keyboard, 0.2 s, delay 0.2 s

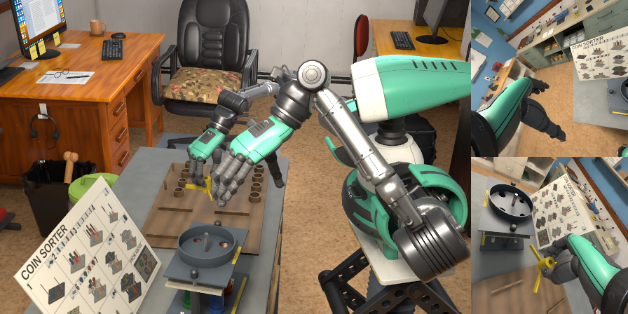R -71 749 1341, 0 100 1, -75 1 -67, 18, tips 15 30 124, 23 63 125, 6 64 125, -10 43 56, -22 42 51. L 27 496 863, 0 100 1, 93 0 37, 96, tips 15 12 123, 21 -106 124, 4 -106 125, -13 -107 122, -28 -104 102. Base. Camera 977, 0 45 89, 100 -1 0

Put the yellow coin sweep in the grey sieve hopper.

R> d2 r12 s45 q6 x15 thumb 1 3 -1
